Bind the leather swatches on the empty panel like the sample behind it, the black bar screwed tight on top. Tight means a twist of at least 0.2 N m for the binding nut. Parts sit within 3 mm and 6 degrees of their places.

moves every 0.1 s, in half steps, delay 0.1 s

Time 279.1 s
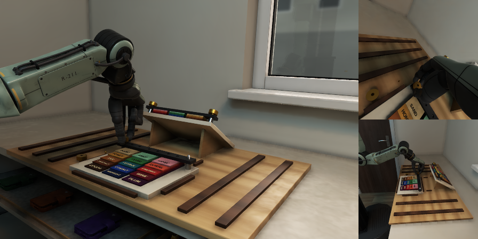C511 R463550448500600500516500599015t516540648i532572649m508575649r487551568e402515361

R500500500500522500500t511531487m499484493r500501499
R500500500500520500500
R500500500500516500500
R501500501499514499500
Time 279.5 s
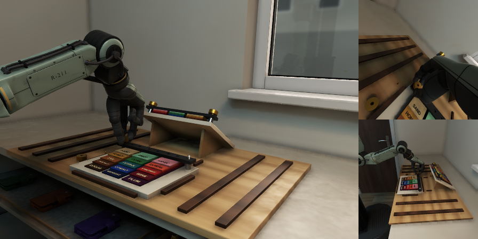C511 R463550448500600500531500595014t519540647i532572649m508576649r486552567e399515359

hold
hold
hold
R503500500500508500500
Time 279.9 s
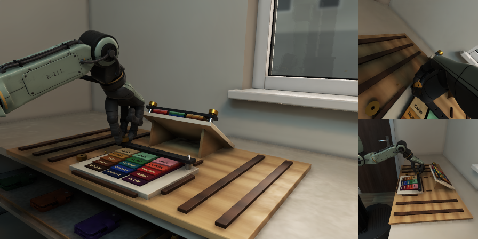C511 R463550448500600500537500593014t521541647i531571649m508576650r486552567e398515358

R503502500500514500500
R503502500500518500500
R503502500500520500500t507530488m499483492
R503502500500522500500
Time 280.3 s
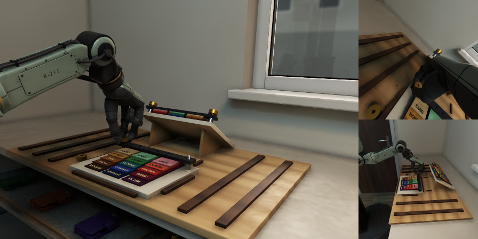C511 R463550448500600500544500590014t520541647i531571649m508576650r486552567e397515358

R504500498500520500500t500528489i497488496m499479491
R507500495499516499500t493521491i497489496m500479491
R505500491497512500500t492514493i498490496m500485494
Rt492515493i499488495m500486494
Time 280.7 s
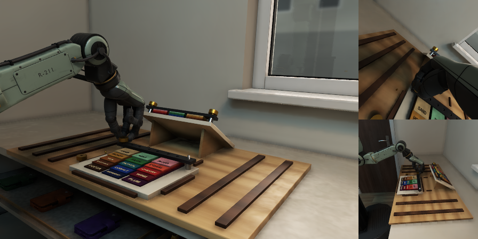C511 R463550449500600501556499583000t532557642i529567648m507571648r486552567e396515357

Ri499488496
R504500490500502500500m500485493
Rt491515493i498486495m500484493
Rm499483493
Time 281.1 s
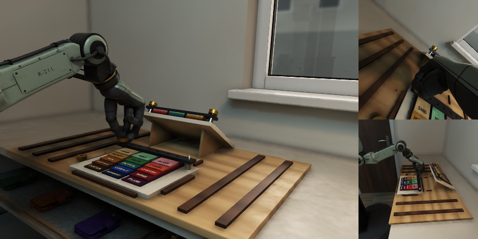C511 R463550449500600501559499581000t533558642i530567649m508572649r486552567e396515357

Rt494514493
R501500490497500500500t494507498i498490496m499487495r500499503
R501498490t492493504i499497499m500495498r500497508
R499492492t490483506i500502500m500499500r500498507
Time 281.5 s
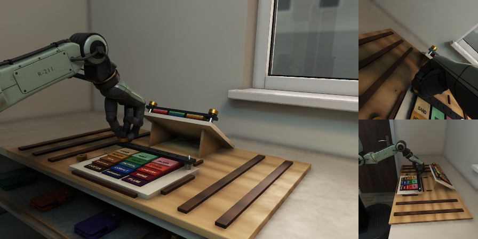C511 R463550449500600500559500581000t534558643i531569650m508571650r487551569e396515357

R498488490t490482506m499500500r500497509
R499486489t488481506i500501500r500499506
R501490493t486483504i500502500m500499499
R500492497t486485501i500506500m500503499
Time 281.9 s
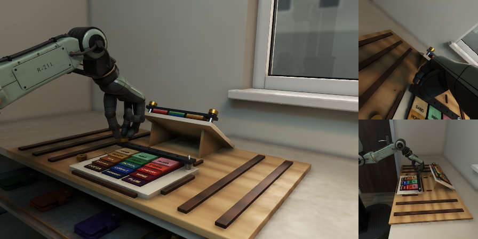C511 R463547448500600500559500581011t525541649i531571650m508573650r487548579e397515357

R500494500500494500500t494491499i500508500m500508499
R500496500500474500500t500495499i500509500m500510500
R500498500500450500500t504499500m500506501
R500500500500440500500t503500500
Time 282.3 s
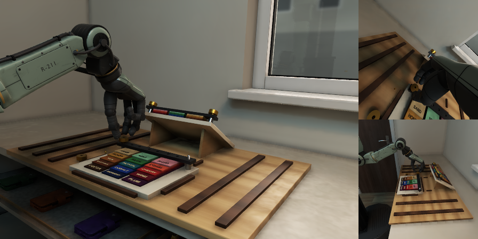C511 R463546448500600500547500588031t517530649i531580650m508581649r487548580e398515358

R501500501500434500500
R500500500499430501500
R500498500499432501500
R500498500501454501500
